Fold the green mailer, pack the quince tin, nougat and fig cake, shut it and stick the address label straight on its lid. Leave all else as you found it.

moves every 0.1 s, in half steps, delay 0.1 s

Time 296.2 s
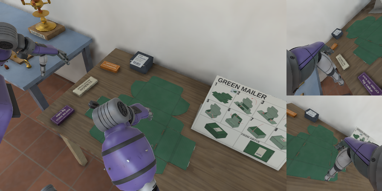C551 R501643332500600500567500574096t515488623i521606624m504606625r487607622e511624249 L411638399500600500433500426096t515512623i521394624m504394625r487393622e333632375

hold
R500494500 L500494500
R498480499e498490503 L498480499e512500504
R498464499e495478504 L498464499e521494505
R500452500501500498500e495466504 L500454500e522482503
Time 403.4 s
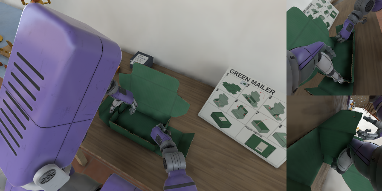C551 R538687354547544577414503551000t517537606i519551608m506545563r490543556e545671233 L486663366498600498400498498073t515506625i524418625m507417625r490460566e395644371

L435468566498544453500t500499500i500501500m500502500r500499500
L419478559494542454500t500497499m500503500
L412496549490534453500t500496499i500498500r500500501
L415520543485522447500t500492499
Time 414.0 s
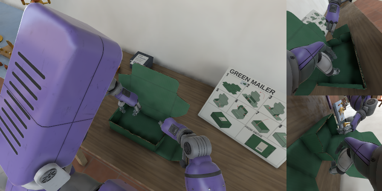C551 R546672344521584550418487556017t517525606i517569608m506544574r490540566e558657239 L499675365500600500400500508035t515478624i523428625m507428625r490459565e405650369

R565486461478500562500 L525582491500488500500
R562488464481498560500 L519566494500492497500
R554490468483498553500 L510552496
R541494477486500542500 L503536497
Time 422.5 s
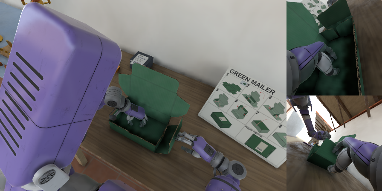C551 R550679333438559551454420537051t515514624i523580625m506580625r490540566e548671247 L505695363500600500400500499034t516479624i524430625m506429625r490460565e407658365

R435488539495498494500
R434494540486496481500e508494503
R438496539472492463500
R447498534465490451500
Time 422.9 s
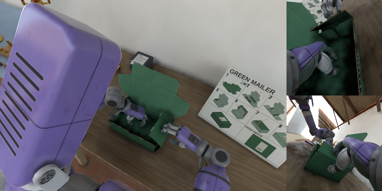C551 R536677341446573541441432544051t515514624i523580625m506580625r490540566e550669248 L505695363500600500400500499034t516479624i524430625m506429625r490460565e407658365

R459498526466492453500
R473500518474496462500
R488500511484498476500m500500501
hold
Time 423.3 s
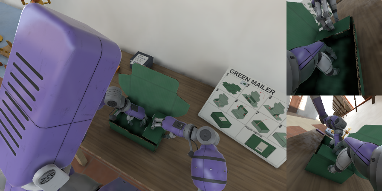C551 R530678344468592522424461552051t515514624i523580625m506580625r490540566e556662255 L505695363500600500400500499034t516479624i524430625m506429625r490460565e407658365

R501502501
hold
hold
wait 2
R499502501
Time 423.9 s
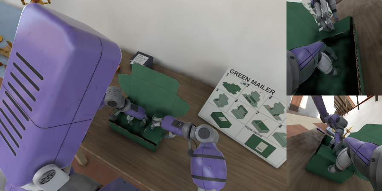C551 R530678344468592522424461552052t515514624i523580625m506580626r490540566e556662255 L505695363500600500400500499034t516479624i524430625m506429625r490460565e407658365

hold
hold
hold
R501504501499500499500t500506500i500494500m500494500
R501506501497500497500t500511500i500489500m500488500
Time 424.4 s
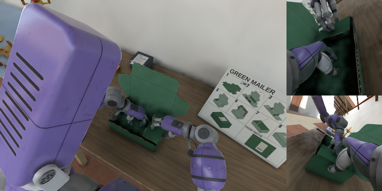C551 R530678344468592522424461552051t515514624i523580625m506580626r490540566e556662254 L505695363500600500400500499034t516479624i524430625m506429625r490460565e407658365

R503510500t500508500i500488500m500487500
R504516499t500506499i500499500m500498499
R504522499t500505499r500500499
R504526499t501510498i500499499m500497498r500500498
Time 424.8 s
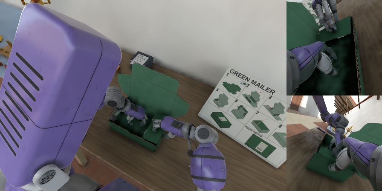C551 R531680344469593521423462552037t515520624i524571625m506573626r490540566e556663254 L505695363500600500400500499034t516479624i524430625m506429625r490460565e407658365

R504528499t501507499i500495499m500495499
R504530499m500494499r500500498
R504530499
R503526500m500498500
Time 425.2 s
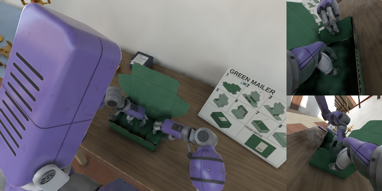C551 R532685343469593521423462552029t515525623i524569625m506570624r490540564e555664253 L505695363500600500400500499034t516479624i524430625m506429625r490460565e407658365

R503520500t500503500i500498500
hold
Rt500503500i499497500m500498500
Rt500504500
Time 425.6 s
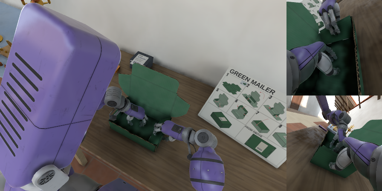C551 R532685343470593523423462552028t516526624i524568625m506569624r490541562e555664252 L504695363500600500400500499034t515478624i524430625m506429625r490460565e407658365

Rm500497500
Ri500497499r500500501
Rt500504499
R499520501
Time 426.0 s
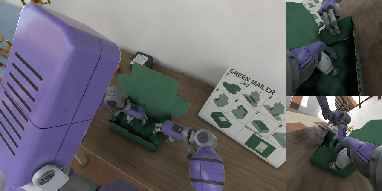C551 R532685343470593522423462552026t516526624i523567625m506568625r490542562e555664252 L504695363500600500400500499034t515478624i524430625m506429625r490460565e407658365

R499522501493500498500
R499524501489500491500t500505499i500499500
R499524501485500486500
R497524503483500483500t500505499i500499500m500498499
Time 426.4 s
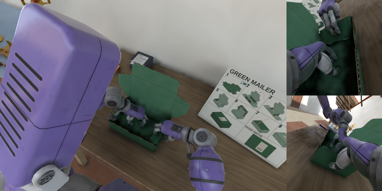C551 R532686343475595520421469553024t516527623i523566624m506567625r490542560e556663254 L504695363500600501400500499034t515478624i524430625m506429625r490460565e407658365

R497524503481500479500t500506499i500498500m500497499r500499502
R499522501480500478500t500507499i500497500
R499522501479500479500t500508499m500497500
R497522503479500479500t500508498i499496499m500496499r500500503
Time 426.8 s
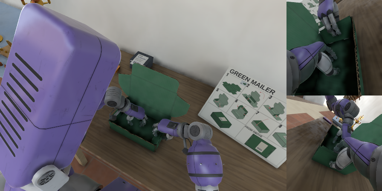C551 R532686343492599509418488556020t516531623i524565625m506566624r490541558e558659258 L504695363500600501400500499034t515478624i524430625m506429625r490460565e407658365

R497522503479500479500t500510498i499495499m500495499
R497522503481500479500t500511497i499495499m500495499r500500503
R499520501480500478500t501512496m500495499
R499518501480500478500t501514495i500496499m500495499r500500502
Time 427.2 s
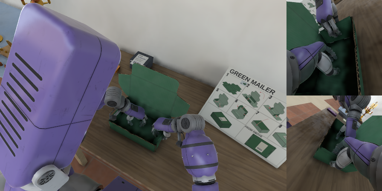C551 R532687343508600497418509556015t515532623i523561624m506563623r490542558e558657265 L504695363500600500400500499034t515478624i524430625m506429625r490460565e407658365

R499516501484500482500t501515495i500496499m499495499
R499514501488500489500t501515495i500496499m499494499
R503510497504500513500t502517495
R509502495526500544500t502518494i500496499m500494499
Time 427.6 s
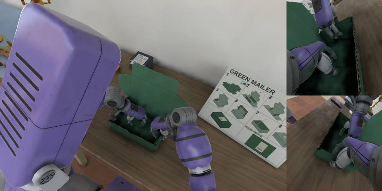C551 R532688343518598489419521555013t515532623i523559623m506561623r490542559e558656268 L504695363500600500400500499034t515478624i524430625m506429625r490460565e407658365

R512500492540500566500t503521493i499495499m500493498r500499500
R513504491545500572500t503523492i499494499m500493497r500499500
R510510496535502557500t504524491m500493497
R503518503t504525490i499494498m500493497r500499499
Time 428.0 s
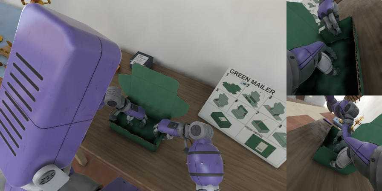C551 R533686342474595519421468552012t514533623i523559624m506560624r490543559e555663253 L505695363500600500400500499034t515478624i524430625m506429625r490460565e407658365

R497520505497502503500t504526490i499492497m499492496
R493520507485502486500t504527489m499491496r500499498
R491522508481502479500i499490496m499490495
R491522508480502478500
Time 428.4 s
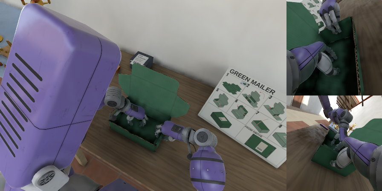C551 R533686342478596518420471553010t515533623i523558624m506559624r489543558e557661254 L504695363500600501400500499034t515478624i524430625m506429625r490460565e407658365

R493522507477502475500t503528488m500491495
R493522507475500474500t503528488i498492497m500491496r500500501
R497518503t504528487i498492497
R501512499498500507500t504529487m499492496
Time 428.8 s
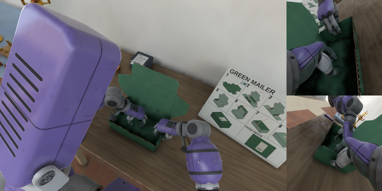C551 R533687342497600504417495556005t515535623i522554623m506555622r489543555e558658259 L504695363500600501400500499034t515478624i524430625m506429625r490460565e407658365

R506510495514500528500t504532485i499490496m499489495
R507510493526500547500t505533484i498488495r500500501
R509512495523502544500i498488495m499488494
R506512498510502523500m499487493
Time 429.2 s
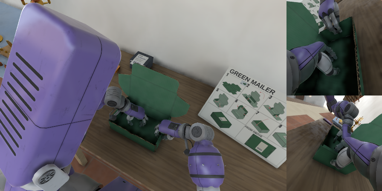C551 R533686342476595518420470552004t514536623i522554623m506556624r489544558e556662252 L504695363500600500400500499034t515478624i524430625m506429625r490460565e407658365

Ri499487494
Rr501499498
Rm500485491
R501516501t505527488i497489495m500488493
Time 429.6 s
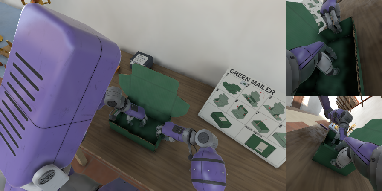C551 R533686342472594521422465551004t514537623i524555624m505556624r489545558e556663252 L504695363500600500400500499034t515478624i524430625m506429625r490460565e407658365

R501522501t504524490i497490496m499489494
R499526501493502501500t504522491i497491496m498490494
R499528501489502494500t503521492i499493497m499492496
R497530503485502489500t503520493i499494497m500493496
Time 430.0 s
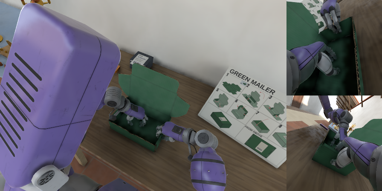C551 R533686342474594521421467552004t515537623i522555624m505557624r490545558e556662252 L504695363500600501400500499034t515478624i524430625m506429625r490460565e407658365

R497530503481502485500t503519493
R497530503481500488500t502518494i499494498r500499499
R497530503485500492500t502517494i499494498m500493497r500499499
hold
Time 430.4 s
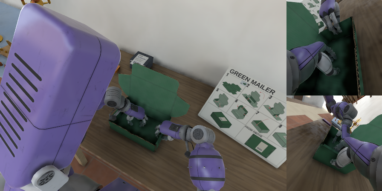C551 R533687342485598514418480554005t515537623i523556624m505557624r490544556e558660254 L504695363500600501400500499034t515478624i524430625m506429625r490460565e407658365

Rt502516494
hold
R499528501493500501500
hold
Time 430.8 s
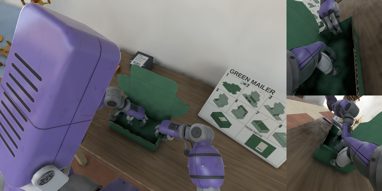C551 R533687342487598513418482555005t515537623i523556624m506557625r490544556e558660255 L504695363500600501400500499034t515478624i524430625m506429625r490460565e407658365

Rt502515495i499495498m500494497
Rt501507498i500497499m500497499
R499524501t500499500i500501500m499500500
R500518503493500504500m500501500
R501510501t500499500i500502500m500502500
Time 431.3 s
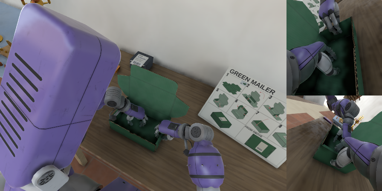C551 R533687342487598512418482555008t515535623i523557624m505558625r490544555e558660255 L504695363500600500400500499034t515478624i524430625m506429625r490460565e407658365

R501506501t500499500i500503500m500503500r500500501
R503502503496498501500t500497500i500504500m500504500
Rt500489500i500510500m500510500r500499502
R501502501t500483501i500515501m501515501r500497507
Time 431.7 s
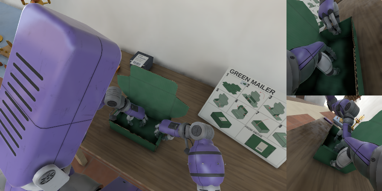C551 R534686342486599510418483554016t515531623i523562624m506563625r490543556e558659256 L504695363500600500400500499034t515478624i524430625m506429625r490460565e407658365

R501492501496504501500t500481501i500519501m501518501r500496508
R504478502494508500500t500484501i500517501m500516500r500498510
R507458502490516501500m500510500
R510438499484526501500r500501502e520466504
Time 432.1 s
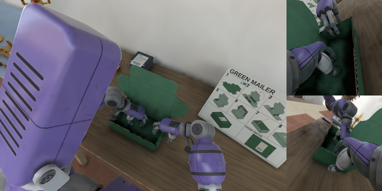C551 R534681342487599506422485560057t515511625i523583626m506583625r490540566e559657257 L505695363500600500400500499034t516478624i524430625m506429625r490460565e407658365

R519440497481534506500e522464494
R529458496485544516500r500500499
R537474496489552523500
R543486494490556525500
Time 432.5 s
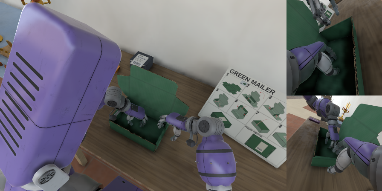C551 R539671340477597501447487584060t515509625i523584626m506584626r490540566e563651253 L505695363500600500400500499034t516479624i524430625m506429625r490460565e407658365

R544492493490558528500
R544492493491560529500
R544492493491560529500
R543494491491560529500
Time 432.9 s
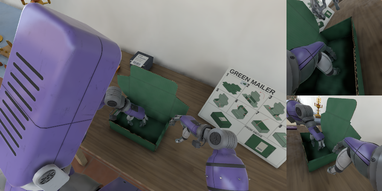C551 R548668339458590509492487599060t515509625i523584626m506584626r490540566e563649241 L505695363500600500400500499034t516479624i524430625m506429625r490460565e407658365

R542494492493560528500
R542492492490560528500
R542494505493552528500
R545496527497542527500
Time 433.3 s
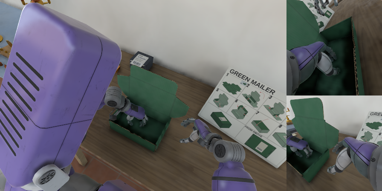C551 R557666338447581524536495593060t515509625i523584626m506584626r490540566e563644231 L505695363500600500400500499034t515478624i524430625m506429625r490460565e407658365

R545500554500528524500
R538502576503512519500
R509504573506502513500
R472504549505500506500
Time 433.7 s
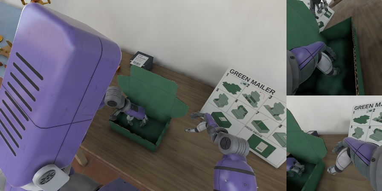C551 R563665352439572533548500588060t515509625i523584626m506584626r490540566e562651245 L505695363500600500400500499034t516479624i524430625m506429625r490460565e407658365

R456502526
R458502510500500500500
R473504506
hold
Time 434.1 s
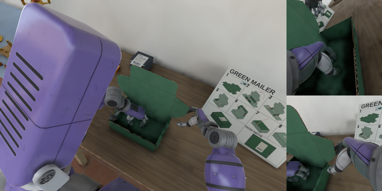C551 R555666355438571534548500588060t515509625i523584626m506584626r490540566e562653247 L505695363500600500400500499034t516479624i524430625m506429625r490460565e407658365

R499502501
hold
hold
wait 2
R504502502
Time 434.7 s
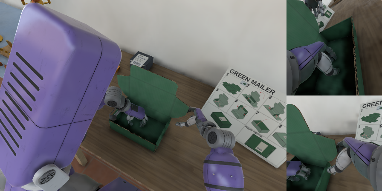C551 R554666355438571534548500588060t515509625i523584626m506584626r490540566e561653246 L505695363500600500400500499034t516479624i524430625m506429625r490460565e407658365

hold
hold
R500500497
R493502480
